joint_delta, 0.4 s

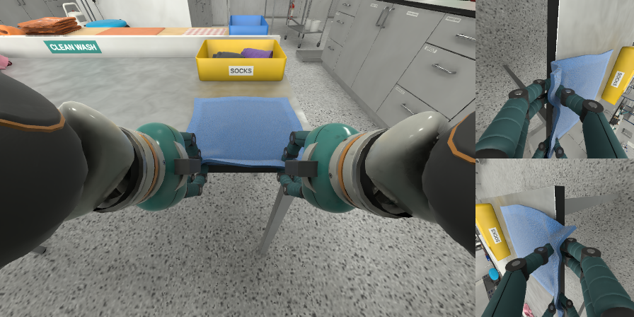R joints 94 34 -122 133 16 -83 -39, 370 -86 823, 67 10 -73, -74 1 -68, 0, tips 0 -8 147, 12 6 148, -12 6 147. L joints 87 37 -114 132 17 -83 -48, 369 71 820, 65 -10 -75, 76 1 65, 0, tips 0 7 147, 12 -6 148, -12 -6 147. Torso joints 484. Base. Head 0 48. Camera 187 0 1038, 67 0 -74, 0 -100 0

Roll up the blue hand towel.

R594567525457714739388500t500517491i500485493m500488495 L574563550451744691379501t500484492i500514494m500512495 T499 B500500500 E500500
